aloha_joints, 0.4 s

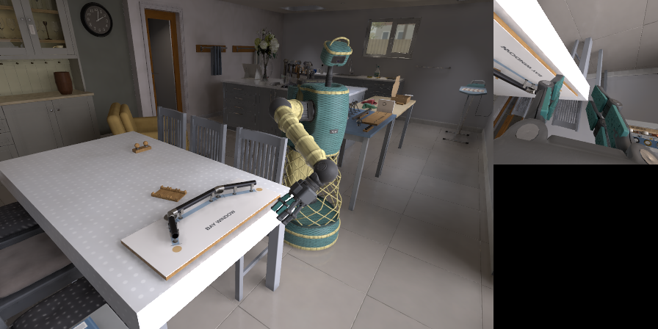R joints 110 38 42 54 80 82 -73, 935 -689 906, -3 -70 -71, 100 -4 -1, 52. Torso joints 538. Base. Camera 1714 -1059 1483, -88 26 -40, 27 96 2
[1.912, 0.670, 0.727, 0.949, 1.396, 1.424, -1.282, 0.46, 0.538, 0.000, 0.000, 0.000]

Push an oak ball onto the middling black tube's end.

[1.913, 0.670, 0.726, 0.950, 1.395, 1.425, -1.281, 0.46, 0.538, -0.123, 0.011, -0.189]
